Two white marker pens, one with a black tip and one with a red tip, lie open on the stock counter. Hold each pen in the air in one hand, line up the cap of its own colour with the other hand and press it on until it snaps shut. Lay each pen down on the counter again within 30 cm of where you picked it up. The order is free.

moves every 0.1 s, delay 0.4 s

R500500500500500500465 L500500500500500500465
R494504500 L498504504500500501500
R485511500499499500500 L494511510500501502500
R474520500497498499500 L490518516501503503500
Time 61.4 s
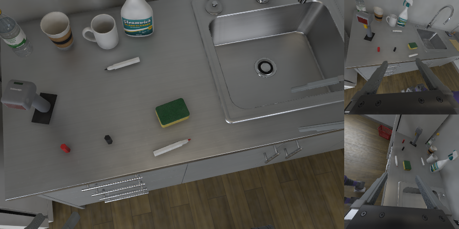C569 R573664317421561505482470594080e631632211 L445667259526559576591459501080e532634209

R465527500496497498500 L487523522501504505500
R459530499496497498500 L484527526501505507500
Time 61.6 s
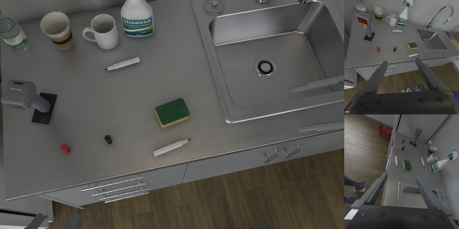C569 R573665317421561505482470594080e631632211 L445667259526559576591459501080e532634209

R458532499495497498500 L483530528501506508500
R457533499494496498500 L483531529501506509500
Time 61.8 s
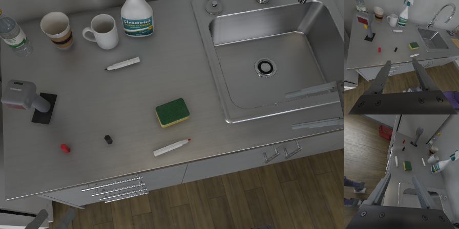C569 R569668317421562503481471594054e632632212 L443671262526560576592461500053e531634210

R457532499494496498500 L482531530502506510500
R457532499494496498500 L482531530502507510500
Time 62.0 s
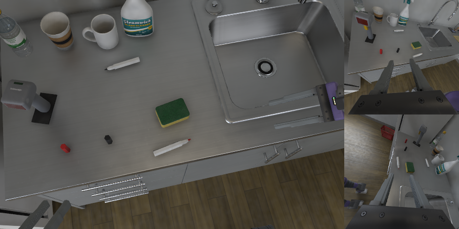C569 R560674317422563499478474594045e633632215 L440676267526560576593465496045e528635210

R457532498494496498500 L482531529502507510500
R457533498494496497500 L483531529502506510500
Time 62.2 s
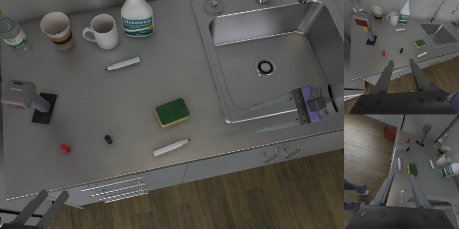C569 R553680316423564496476477595045e632632220 L437681272526561575595469492045e524636212

R458533499494496497500 L483531528501506509500
R459532499494496498500 L484530527501506508500
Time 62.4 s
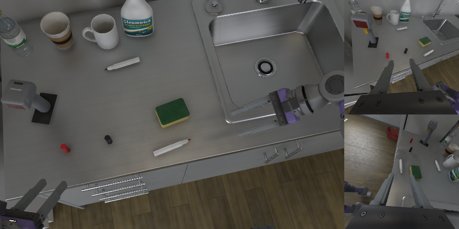C569 R541689316425565489472484595045e630632227 L432690280525562574597478486045e519638213

R459531499495496499500 L486528526501505507500
R463530498496497499500 L491525522501503505500
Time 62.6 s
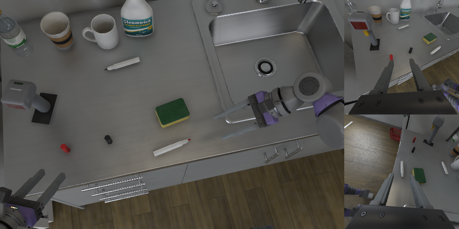C569 R533694316426565485470487594045e627634234 L429695285525563574597484481045e514640216

R471527497497498499500 L496521517501502504500
R480522496 L500516512
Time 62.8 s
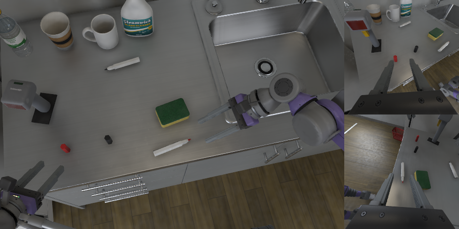C569 R522704315428566478466494594045e622636242 L424704293524564573597492475045e509643218

R488516496 L502512508
R494509498 L502508505
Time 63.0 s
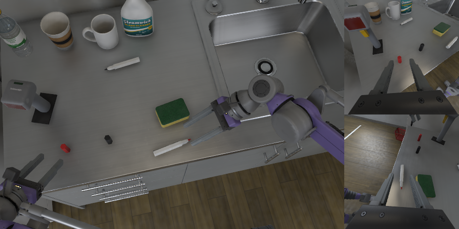C569 R512711315429566473463498593045e616640249 L421710299523564573596497472045e504647221

R498503499
hold
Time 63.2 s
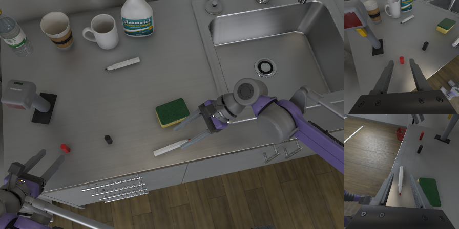C569 R508715314430566471462500592045e611643253 L421714302523564573596499471045e502649223

hold
R499501500 L500501501
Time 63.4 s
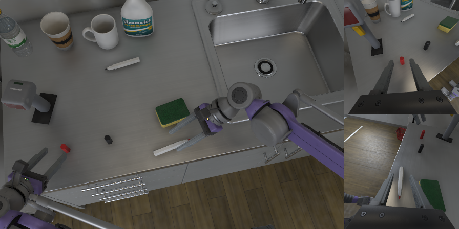C569 R504720313430566471462500592045e609645254 L421717304523564573596500470045e501650224

R495509498 L502509506
R489517495 L504517511
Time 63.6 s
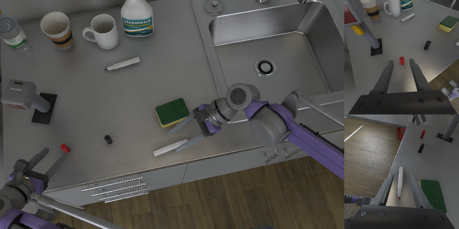C569 R504720313430566471462500592045e609645255 L421717304523564573596500470045e501650224

R487520495 L504520513
R488520495 L504520513500501500500
R490517496 L504516511
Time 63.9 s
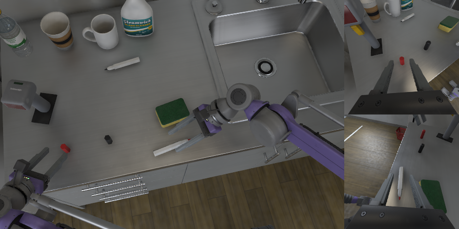C569 R504720313430566471462500592045e609645255 L422717304523564573596500471045e501650224

R492513497 L503512509
R494509497 L502510506
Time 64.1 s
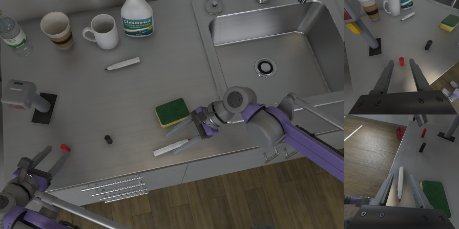C569 R502723312430566471462500592045e607646256 L422720306523564573596500471045e501651225

R496506498 L502507504
R498504499 L501503502
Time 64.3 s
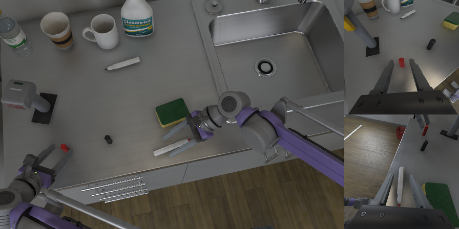C569 R499728311430566471462500592045e605648257 L423726310523564573595500470045e499652227

L500501501
hold
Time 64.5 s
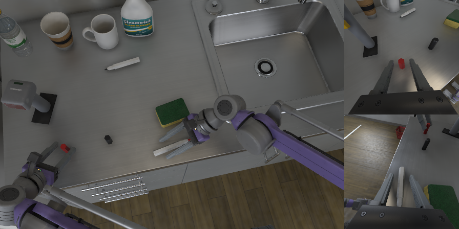C569 R497731310430566471462500592045e603649258 L424728312523564573595500470045e499653228

hold
R499501500500500499460 L500500500500500500460
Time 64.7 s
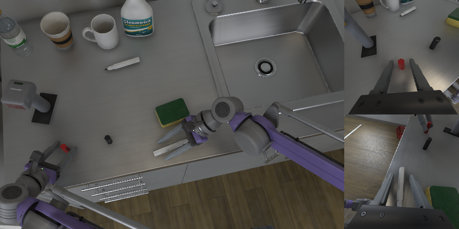C569 R496733310430566471462500592045e603649258 L424730313523564573595500470045e498654229

R499501500500500499460 L500500500500500500460
R499501500500500500460 L500500500500500500460
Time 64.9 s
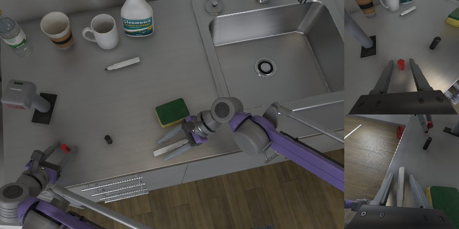C569 R496733310430566471462500592045e603649258 L424730313523564573595500470045e498654229

R499501499500500500460 L500500500500500500469
R500501499500500500472
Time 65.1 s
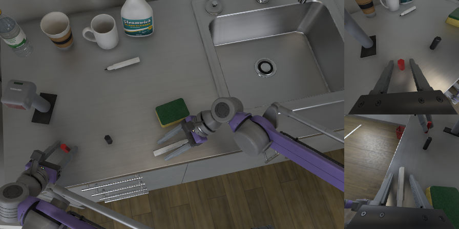C569 R496733310430566471462500592045e603649258 L424730313523564573595500470045e498654229

hold
R500500500
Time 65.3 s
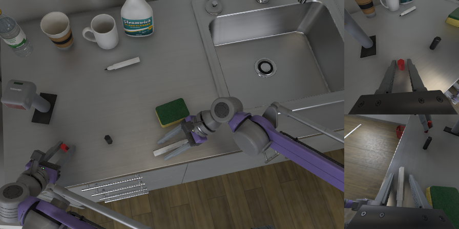C569 R496733310430566472462500592035e602649258 L424730313523564573595500470023e498654229

R500492500501499500500 L499495500
R500485500503497501500 L500489500
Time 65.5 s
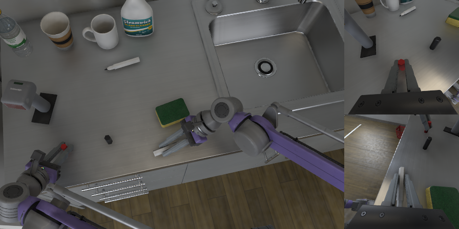C569 R496733310430566472462500592018e603649258 L425730313523564573595500470016e498654229

R500485500507493503500 L501484500
R500489500512489505500 L502482500
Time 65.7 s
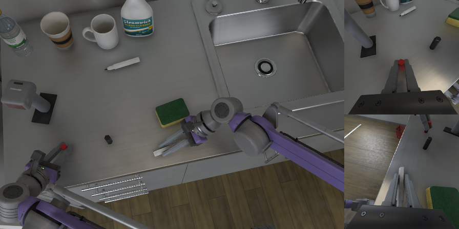C569 R496733310430566472462500592017e603649258 L425730313523564573595500470015e498654229

R500491500516485506500 L510483499499500499500
R501492499518482506500 L519485498
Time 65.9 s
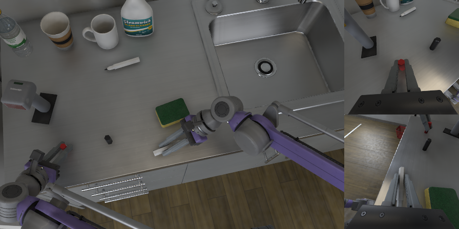C569 R496732310430566472461499592017e603649258 L424730313523564573595500470015e499654229

R502494498519480507500 L525485498499501499500
R502495498519480507500 L527486498499502498500
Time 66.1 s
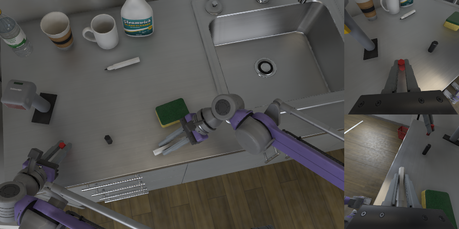C569 R496728310431566471455491589017e604648257 L425725313523564573595500470015e500653228

R501495499519480507500 L528488499
R499496500519479507500 L528488499500502499500
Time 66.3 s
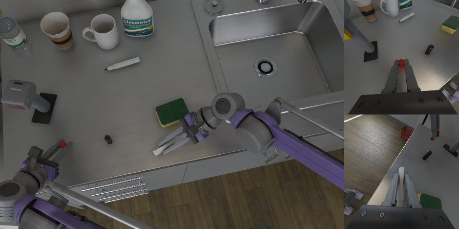C569 R496726310431567472445477580017e604648256 L427721313524565572595499470015e502651227

R499496501518479507500 L528488498499503499500
R499496502518479507500 L528488498499503498500
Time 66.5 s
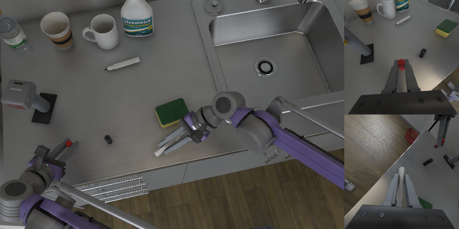C569 R496725309432567471435463567017e604647256 L433718312525565572595498469015e506647226

R499496502518479507500 L528488499500503498500
R498497502518478507500 L528487499500503499500
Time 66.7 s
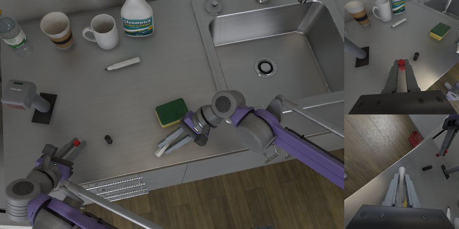C569 R496724309433568470428451549017e605647256 L440715312526565571595497468015e511644225

R499497502519478507500 L528487499499504499500
R499496501518479508500 L528487500499504499500
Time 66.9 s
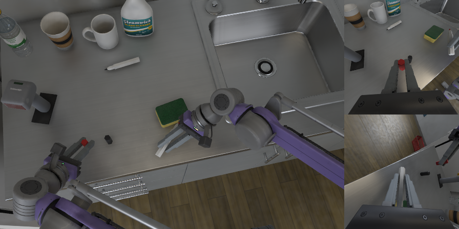C569 R496723309434569469425441530017e604647256 L446713311528566570594496466015e515642223

R499497501518479508500 L527485502500504499500
R499497502518479507500 L526484503500505499500
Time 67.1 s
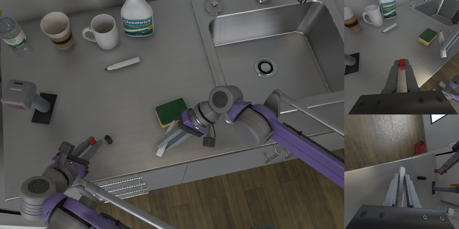C569 R496722310435569468425436514017e603648257 L450711311530565570593495464015e520640222

R499497502518479507500 L525483504500505499500
R499497501518478508500 L525483505500505499500
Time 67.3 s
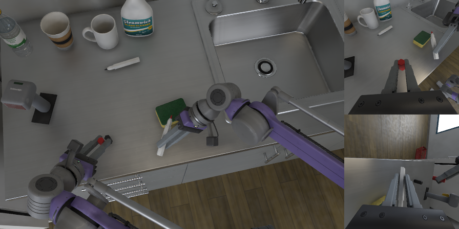C569 R496721310437571467429431486017e603649257 L458707311533566568592494461015e524638220

R499497501518478508500 L525483505500505500500
R498497502517479508500 L525484505500505500500
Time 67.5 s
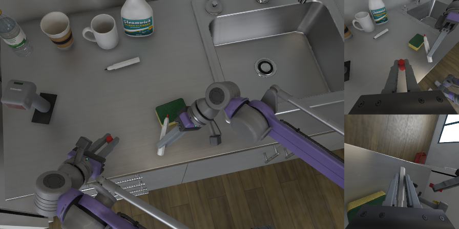C569 R495720310438571467437430466017e602649257 L464704311535566567591494458015e528637219

R498497502517479508500 L525484504501505500500
R499497502518478508500 L524484504501505500500
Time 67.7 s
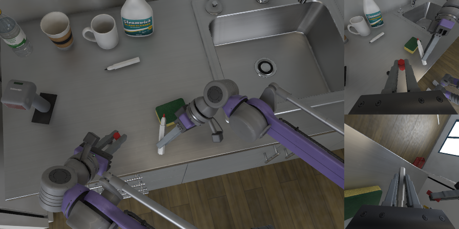C569 R495720311440573467448433447017e602649258 L470700312538565565589493455015e531636218

R499497501518478508500 L522485504500505499500
R498497501518479508500 L520486504500504499500
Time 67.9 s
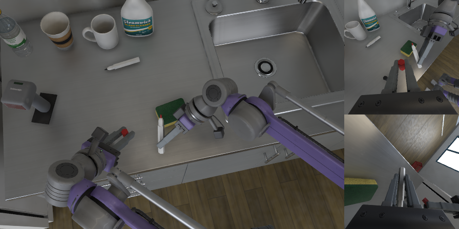C569 R495719311441573467463439430017e601650258 L476696314541566563587493451015e533635216

R498497502517479508500 L517488504500503500500
R499496502517479508500 L515490503500503500500
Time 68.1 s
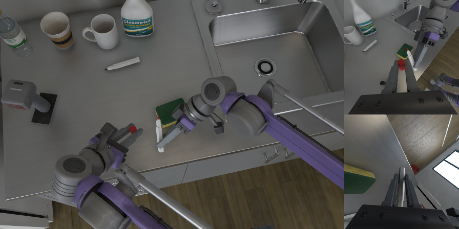C569 R494718312442574467479447418017e601650258 L481692315543565562585494448015e536634215

R499496502516481508500 L513492502
R498497502514483507500 L510493501501501500500
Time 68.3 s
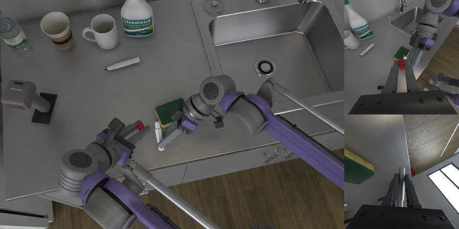C569 R494718312443575467492455411017e600650258 L485690315545565561584493446015e538634214

R499497502510487505500 L507495501501501500500
R499498501507491504500 L504497501500501500500
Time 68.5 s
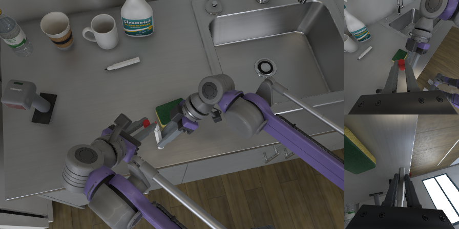C569 R494717312443576468514471405017e600650258 L490687316547565559582493443015e539633213

R499499501504495502500
R500500500
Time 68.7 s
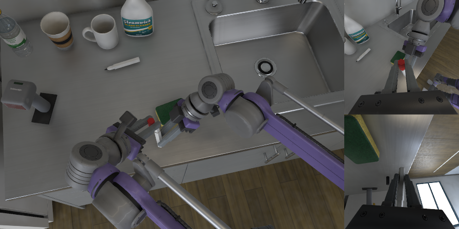C569 R493716313443576469529483406017e600650258 L492685317547565559581493442015e540633212

L500500500
R500500500500500500500
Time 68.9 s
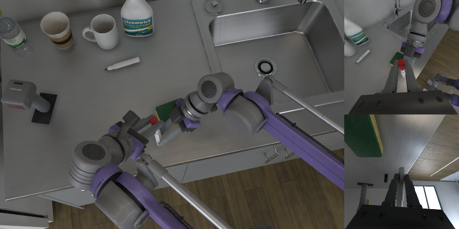C569 R493715313444577469538491408017e600651258 L494684317548565559581493442015e541633211

L500501501
L501505501
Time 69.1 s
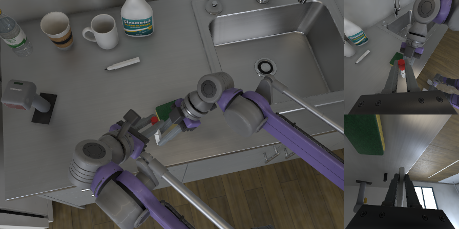C569 R493715313444577469541493409017e600651258 L494684317548565559581493441015e541633211

L501510500
L501513499
L501513499
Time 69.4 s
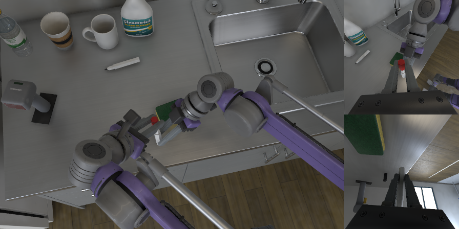C569 R493715313444577469541494409017e600651258 L494684317548565559581493441015e541633211

L501513500
L500513500
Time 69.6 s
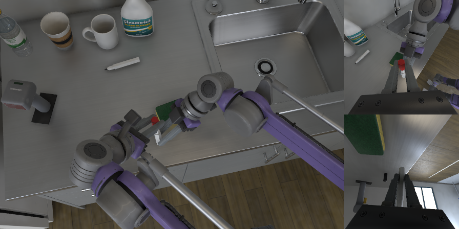C569 R493715313444577469541494409017e600651258 L494685317548565559581493441015e541633211

L500513499
R500500500 L501513499
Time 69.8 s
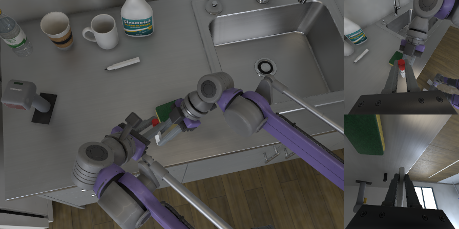C569 R493715313444577469541494409017e600651258 L494688317548565559581493441015e541633211

L501512499
L501511499
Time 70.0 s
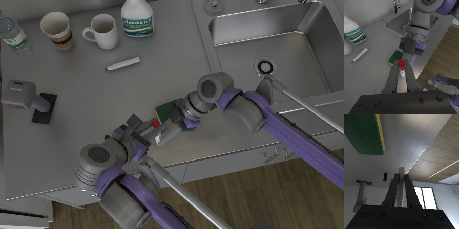C569 R493715313444577469541494409017e600651258 L495691317548565559581493441015e541633212

L500512499
L501513499
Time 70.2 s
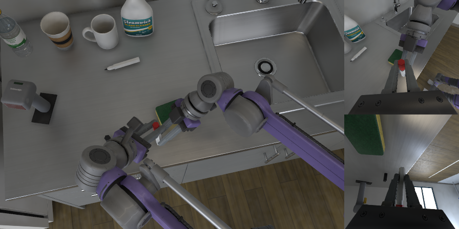C569 R493715313444577469541493409017e600651258 L495694317548565559581493441015e541633212

L501513500
L502513500
